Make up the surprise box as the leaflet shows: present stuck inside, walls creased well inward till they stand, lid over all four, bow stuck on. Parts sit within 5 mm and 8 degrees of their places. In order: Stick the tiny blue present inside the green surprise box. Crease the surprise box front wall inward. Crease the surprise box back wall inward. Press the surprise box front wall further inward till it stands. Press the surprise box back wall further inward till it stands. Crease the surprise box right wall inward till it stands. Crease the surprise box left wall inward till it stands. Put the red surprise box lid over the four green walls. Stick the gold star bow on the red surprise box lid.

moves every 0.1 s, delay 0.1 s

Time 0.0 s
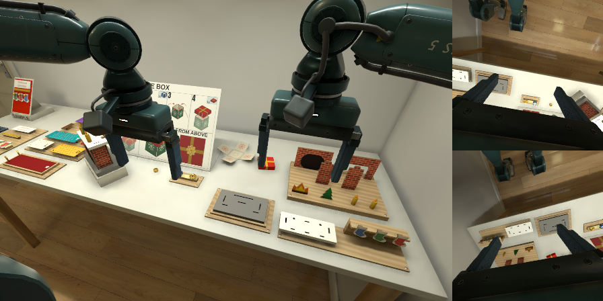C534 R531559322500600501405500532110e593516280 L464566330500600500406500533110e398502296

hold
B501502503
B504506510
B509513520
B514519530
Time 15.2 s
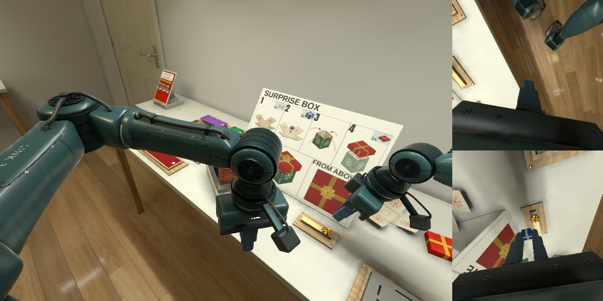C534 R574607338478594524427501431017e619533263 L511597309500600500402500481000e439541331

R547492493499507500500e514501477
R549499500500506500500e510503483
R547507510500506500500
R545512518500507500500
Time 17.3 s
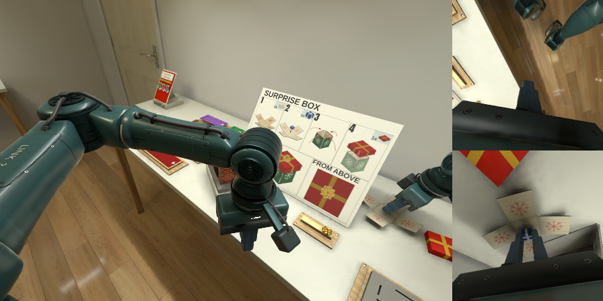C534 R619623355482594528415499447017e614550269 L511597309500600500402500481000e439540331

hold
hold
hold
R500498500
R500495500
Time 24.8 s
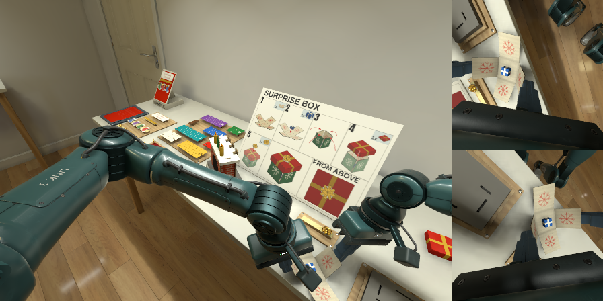C534 R562618316468594494407467482000e621540261 L535618310533594505407533484000e447556330

R487500498497500516500 L514500503503500484500
R491501499498500510500 L512502502502500489500
R495501499 L512503502
R499500499500500501500 L512505502
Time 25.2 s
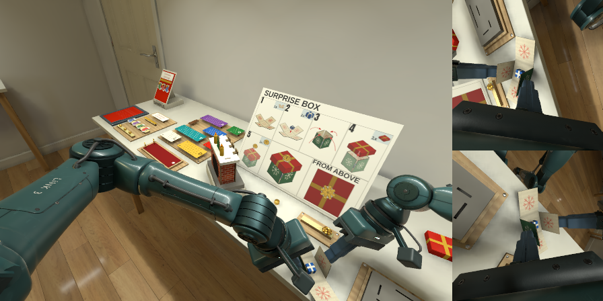C534 R557618315448585490416448484000e622546259 L541618311552585509416552486000e441562329

R500500500 L511507501
L508508501
L506508501
L504506501
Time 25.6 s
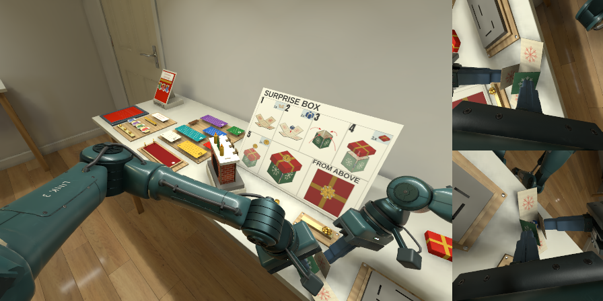C534 R557618315448585490417447484000e622547259 L545620311552585509416553486000e445564329

L503504501
hold
hold
hold
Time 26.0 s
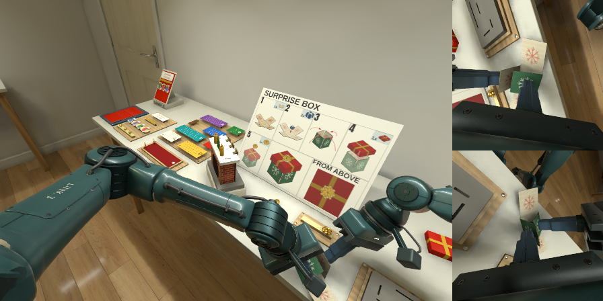C534 R557618315448585490417447484000e622547259 L547622312552585509416553486000e447565328

hold
hold
hold
hold
hold
L500500500500501500500
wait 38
R502500500 L498498499e500495501
R505500500 L495495499
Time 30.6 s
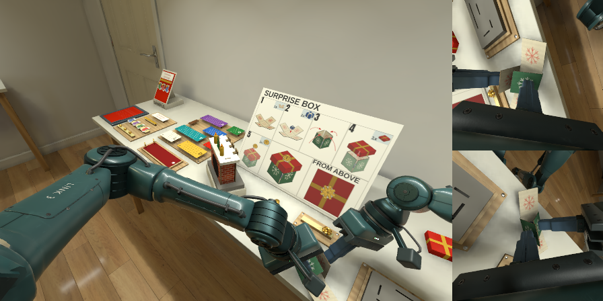C534 R557618315448585490417447484000e622547259 L547622312552585508416553486000e447565328

R508501501 L492494498
R509502501 L490494498
R510503502 L488496498
R510504501 L487498498
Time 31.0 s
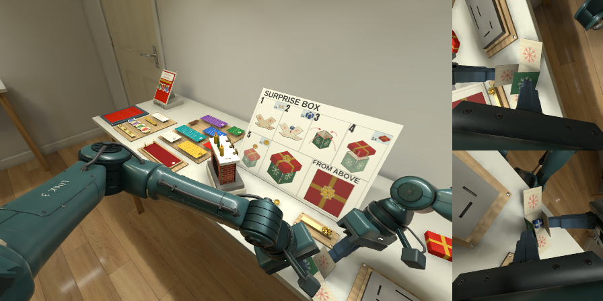C534 R560618316448585490417447484000e622547258 L544620311552585508416553486000e444563329

R508505501 L489504498
R506504501 L492509499
R502501501 L497511500
R498498500 L501509501
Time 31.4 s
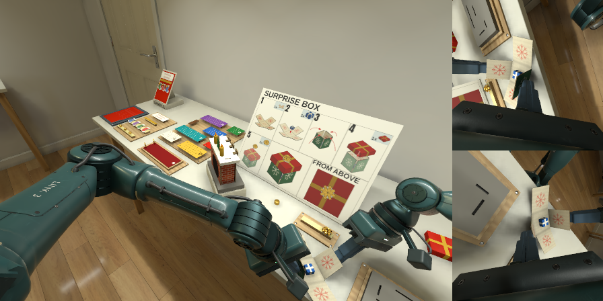C534 R563620316448585490417447484000e623548257 L539621310552585508416553486000e439564328

R493495499 L504506500
R490495498 L504502500
R487496498e498493504
R486498497e497496505 L501500501
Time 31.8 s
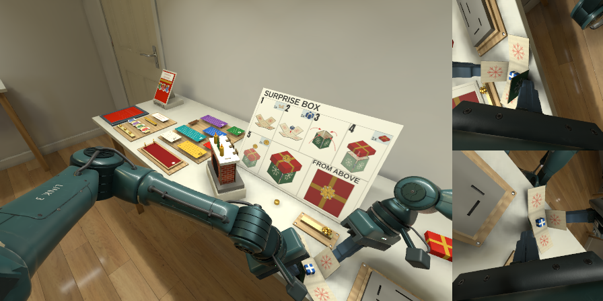C534 R561619316448585490417447484000e623548258 L540624310552585508416553486000e440565328

R486500497e498499503
R487502497e498501503 L501500500
R488505498e496501506
R489506499e497503504 L501499500
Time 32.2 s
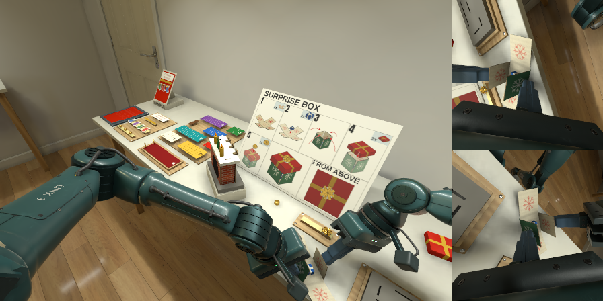C534 R555619315448585490417447484000e622547260 L540624311552585508416553486000e441565328

R491507498e497504504
R493507498 L501501500
R495506499 L501500500
R497504500
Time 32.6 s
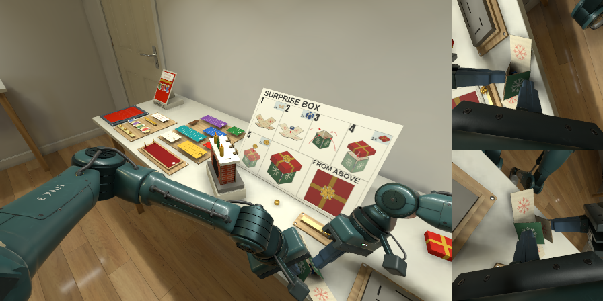C534 R551621314448585490417447484000e620548261 L541624310552585508416553486000e441565328

R499503500
hold
hold
hold
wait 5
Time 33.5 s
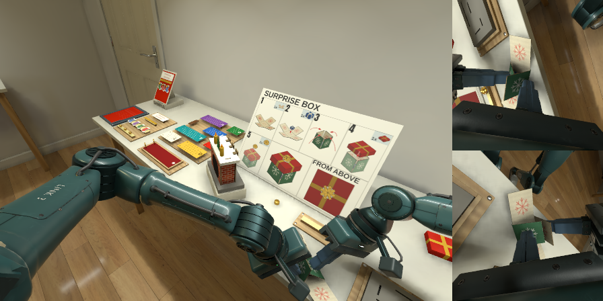C534 R551622314448585490417447484000e620549262 L541624310552585508416553486000e441565328

hold
hold
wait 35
R503498500 L500500500500499500500
R506495501 L500499499
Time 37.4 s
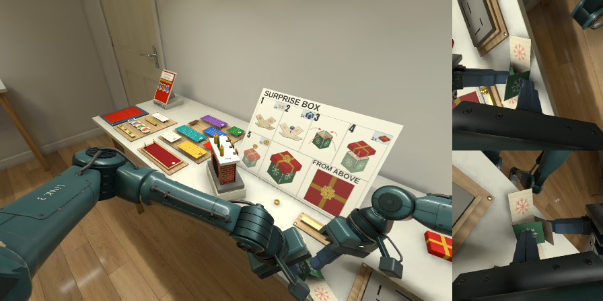C534 R551622314448585490417447484000e620549262 L541624311552585508416553486000e441565328

R509493502 L500499499
R512494503 L499499499
R514496502 L498500500
R515498503 L497500500
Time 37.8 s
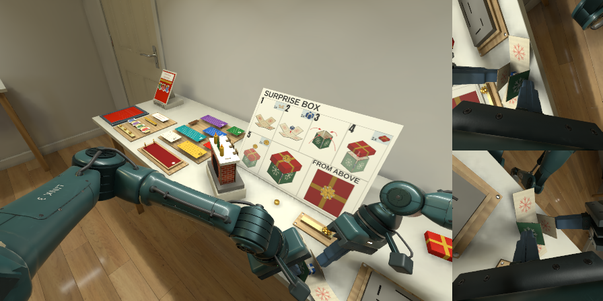C534 R555620315448585490417447484000e621548260 L541623310552585509417553486000e441565328

R515498503 L493500499
R515496503500499500500 L486498497500500502500
R512485502501495499500 L475492495498499508500e491485503
R508474500503490498500e501484499 L467487493497499515500e494475506
